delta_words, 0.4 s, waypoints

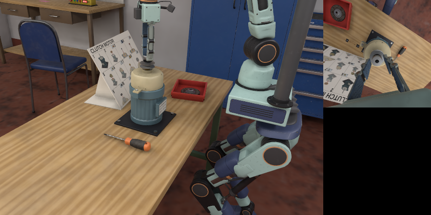R -40 310 1036, 0 100 0, 33 0 -94, 46. Base. Camera 606, 2 46 89, 100 -4 0

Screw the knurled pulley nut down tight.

R up 1 ccw 43 B500500500
